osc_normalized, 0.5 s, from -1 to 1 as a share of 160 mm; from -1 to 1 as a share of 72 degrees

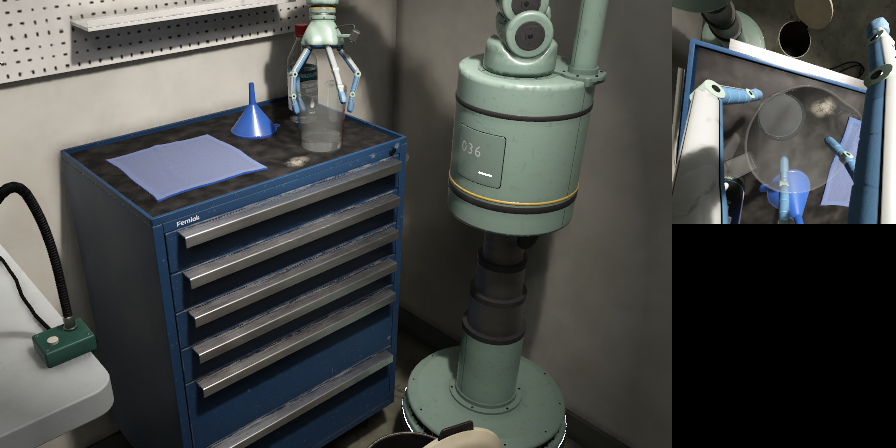R 284 -346 1052, 16 20 -97, 77 -64 -1, 118, tips 0 -61 191, 138 -45 165, 43 60 192, -36 49 192, -138 -45 165. Camera 1262 857 1561, -57 -68 -47, -76 65 0

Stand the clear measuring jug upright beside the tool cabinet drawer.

[0.000, 0.000, 0.000, 0.000, 0.000, 0.000, -0.27, 0.000, -0.004, 0.000, 0.004, -0.001, 0.001, -0.009, -0.018, 0.000, 0.013, -0.023, 0.000, 0.004, -0.001, 0.007]
